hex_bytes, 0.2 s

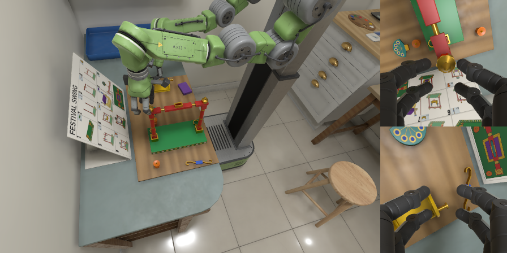R -156 694 731, -29 94 -17, -95 -28 12, 34, tips 18 -25 146, 18 25 147, -18 25 146, -18 -25 146. L -120 549 436, 0 100 0, -7 0 -100, 32, tips 19 24 146, 18 -24 146, -18 -23 146, -18 24 146. Base. Camera 813, 6 84 54, 100 -8 0

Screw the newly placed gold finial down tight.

800800800800800800BB480080080080080080080080080080080080080E85B8037ED8052BFBE5800800800800800800800800800800800800800800800
